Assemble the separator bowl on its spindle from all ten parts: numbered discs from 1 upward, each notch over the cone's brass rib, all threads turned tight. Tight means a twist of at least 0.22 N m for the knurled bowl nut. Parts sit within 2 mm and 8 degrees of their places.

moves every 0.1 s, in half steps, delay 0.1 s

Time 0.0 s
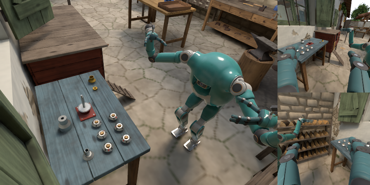C543 R535638522515508401401494485126t500425646i512574647m488574647e544705591 L619638375417507555555498584126t500575645i512426647m488426647e687697377

hold
R500496500 L500496500
R501484501e500486500 L501484501e506484500
R503470503e503470500 L503468503e510466501
R504456501499500501500e504458501 L503456503499500501500e510454504
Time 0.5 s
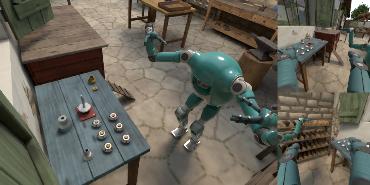C543 R535635523515508401401494485126t500425646i512574647m488574647e544704591 L619635375417507555555498584126t500575645i512426647m488426647e687696377

R501448501e501448501 L501448501e509446503
R500446500e500446503 L501444499e507444501
R500452500e501450501 L501450499e504450501
R501456501e504456501 L501456501e504454504
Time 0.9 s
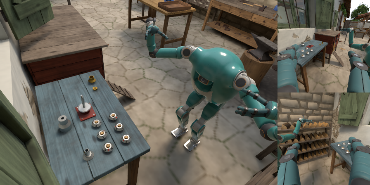C543 R536624523515507401401494485126t500425646i512574647m488574647e545693591 L619623375417507555555499584126t500575645i512426647m488426647e689684377

R501458501499500501500e506458500 L501458501499500501500e506456506
R501458501e506458500 L501456501e506454506
R501458501e507456501 L500458500e506454506
R500456500e507454501 L500458500e507452507
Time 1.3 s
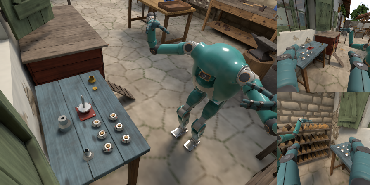C543 R536613523515507401401493485126t500425646i512574647m488574647e546681591 L620613376417506555555500583126t500575645i512426647m488426647e690671378

R500460500e510456501 L500460500e506454508
R500464500e513458501 L500462500e507456510
R499464499e514458503 L499464499e509454511
R496468499e517460503 L497470497501500499500e511456514
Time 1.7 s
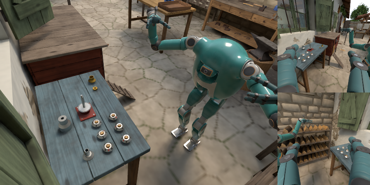C543 R536604523515506401401493485126t500425646i512574647m488574647e548672592 L620604376417506555555500583126t500575645i512426647m488426647e691661380

R494484497501500499500e521472504 L496488496e511468514
R494502494503500497500 L493504496503500497500e509486508
R496508496
L497504497
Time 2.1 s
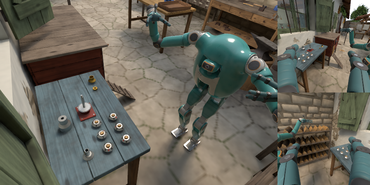C543 R535604522515508401401495484126t500425646i512574647m488574647e551668592 L619604375417507555555497583126t500575645i512426647m488426647e693657382

hold
hold
R501496501
hold
